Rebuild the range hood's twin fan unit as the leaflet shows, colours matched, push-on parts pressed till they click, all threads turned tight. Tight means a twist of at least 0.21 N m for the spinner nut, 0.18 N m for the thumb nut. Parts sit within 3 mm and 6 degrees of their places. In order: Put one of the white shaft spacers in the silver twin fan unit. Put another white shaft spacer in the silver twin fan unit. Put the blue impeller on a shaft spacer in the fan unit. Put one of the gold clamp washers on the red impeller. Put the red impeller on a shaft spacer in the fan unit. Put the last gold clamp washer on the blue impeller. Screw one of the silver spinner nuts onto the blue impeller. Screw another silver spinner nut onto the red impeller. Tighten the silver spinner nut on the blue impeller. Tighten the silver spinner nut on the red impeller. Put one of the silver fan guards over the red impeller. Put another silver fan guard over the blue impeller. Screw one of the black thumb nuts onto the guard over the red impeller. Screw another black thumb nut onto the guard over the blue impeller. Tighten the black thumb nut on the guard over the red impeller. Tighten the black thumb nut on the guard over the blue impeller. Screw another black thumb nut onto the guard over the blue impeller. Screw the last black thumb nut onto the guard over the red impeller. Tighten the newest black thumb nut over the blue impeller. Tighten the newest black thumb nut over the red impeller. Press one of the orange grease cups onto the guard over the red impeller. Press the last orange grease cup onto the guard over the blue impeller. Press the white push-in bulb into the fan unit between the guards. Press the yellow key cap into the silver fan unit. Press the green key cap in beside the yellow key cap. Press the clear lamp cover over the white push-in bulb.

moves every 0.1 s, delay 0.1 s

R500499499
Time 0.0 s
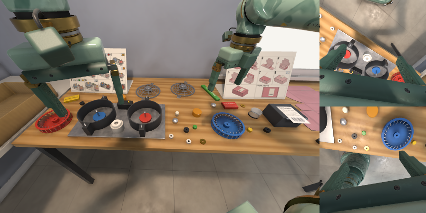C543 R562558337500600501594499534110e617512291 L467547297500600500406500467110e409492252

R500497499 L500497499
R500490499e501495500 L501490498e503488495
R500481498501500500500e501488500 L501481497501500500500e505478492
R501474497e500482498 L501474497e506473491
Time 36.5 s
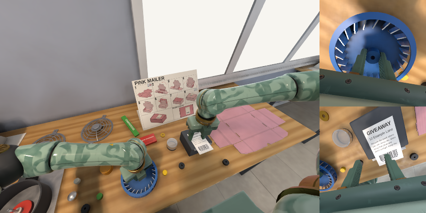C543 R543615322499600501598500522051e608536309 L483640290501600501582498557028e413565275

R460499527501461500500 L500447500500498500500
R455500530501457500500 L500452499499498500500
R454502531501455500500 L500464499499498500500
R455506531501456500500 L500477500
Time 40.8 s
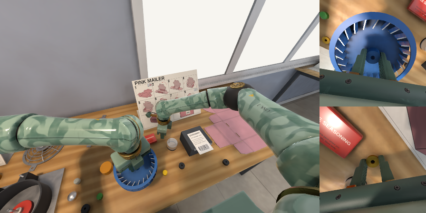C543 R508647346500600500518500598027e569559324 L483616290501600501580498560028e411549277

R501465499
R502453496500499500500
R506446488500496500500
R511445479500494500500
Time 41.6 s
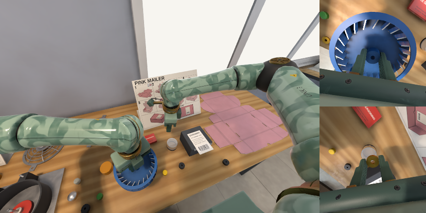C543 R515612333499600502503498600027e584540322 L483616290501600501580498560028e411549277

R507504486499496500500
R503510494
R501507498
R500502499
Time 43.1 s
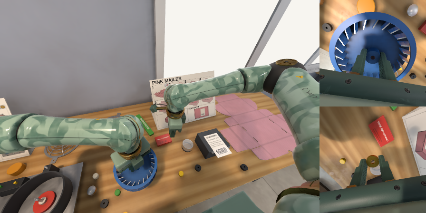C543 R517614328499600501498499600027e587540321 L483616290501600501580499560028e411549277

B521562546
B522564547
B522564547
B521562545
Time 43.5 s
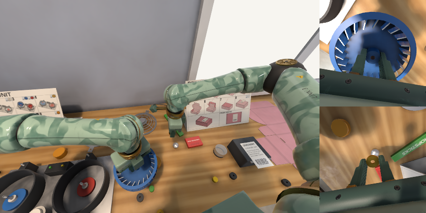C543 R518615328499600501498499600027e588540321 L483616290501600501580498560028e411549277

L502498499 B520559543
B518552538
B516545533
B513535527
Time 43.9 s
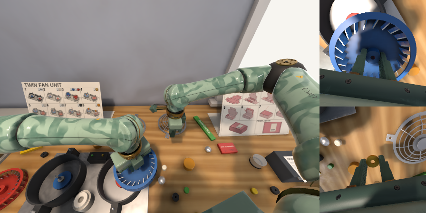C543 R518614328499600501498499600027e588540321 L483616290502600501580498560028e412549277

B510526520
B506516512
hold
hold
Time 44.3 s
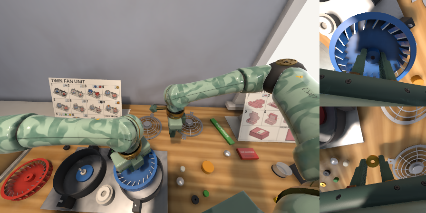C543 R518614328499600501498499600027e588540321 L484616290502600501580498560028e412549277

hold
hold
hold
L493500500
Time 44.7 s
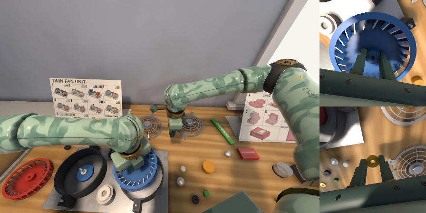C543 R518614328499600501498499600027e587540321 L483616290501600501580499560028e411549277

L484502500
L468504501500499500500
L455506501500498500500
L446508502500498500500
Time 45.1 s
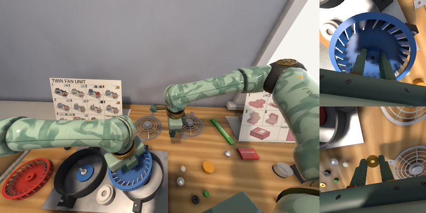C543 R518614328499600501498499600027e587540321 L476617291501600501580498561028e405550274

L443509502500498501500
L443508502500498501500
L444508502500498501500
L444508502500498500500
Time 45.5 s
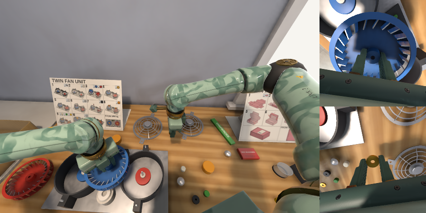C543 R518614328499600501498499600027e588540321 L452620292501600501578498563028e388552259

L444508503500498500500
L451507502500498501500
L461506502500498501500
L473504501
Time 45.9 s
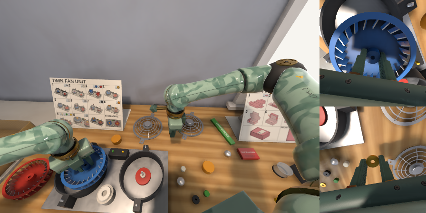C543 R518614328499600501498499600027e588540321 L430624294501600501576498565028e378554244

L484501500
L493500500
hold
L500499500
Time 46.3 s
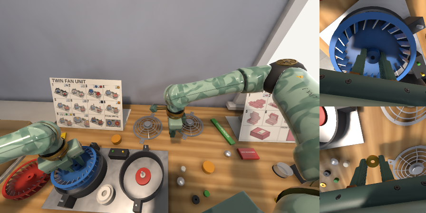C543 R518614328499600501498499600027e588540321 L421626295501600502575498566028e375554239

hold
L500499499
L501503499
L502506498
L502507499
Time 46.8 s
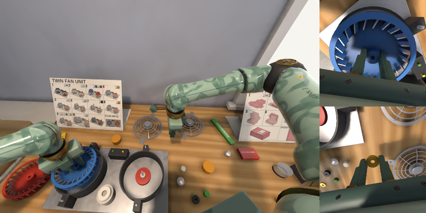C543 R518614328499600501498499600027e588540321 L421627294501600502575499566028e376555239

L501506499
L500504499
L500503500
hold
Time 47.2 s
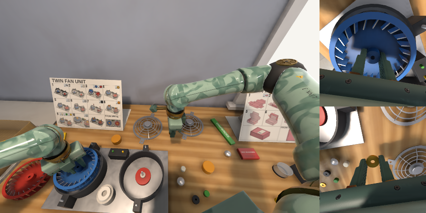C543 R518614328499600501498499600027e588540321 L422629294501600502575499566028e376556239

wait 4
L500499499
hold
hold
hold
L500505500
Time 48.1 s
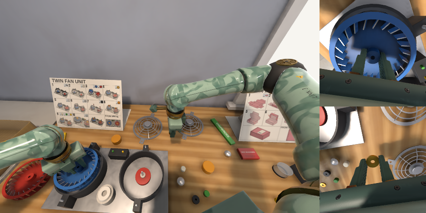C543 R518614328499600501498499600027e588540321 L422630294501600502575498566028e376556239

L500511500
L500515499
L500516499
L500512499
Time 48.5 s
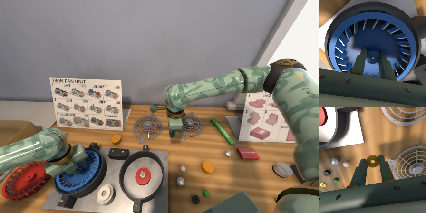C543 R518614328499600501498499600027e588540321 L422636294501600501575498566028e377559239

L499507500500500500521
hold
hold
hold
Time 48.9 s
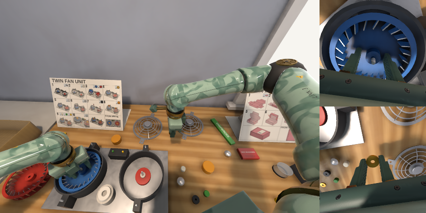C543 R518614328499600501498499600027e588540321 L421638294501600501575498566049e377561240

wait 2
L501491500
L500480500
L498466499
L493458499500499500504
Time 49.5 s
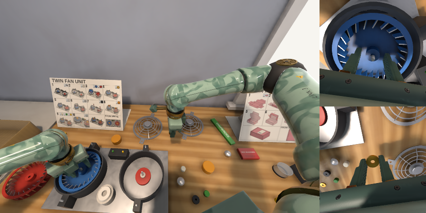C543 R518614328499600501498499600027e588540321 L421632294501600502575498566049e376556239

L477465498
L459478497
L445487495
L440491495
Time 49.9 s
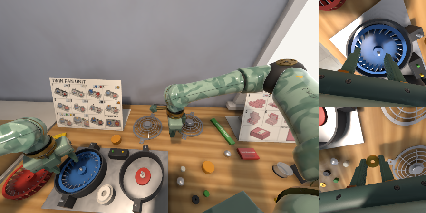C543 R518614328499600501498499600027e588540321 L409619294501600502575498566053e371550229

L438492495
L437493495
L438494495
L440495495
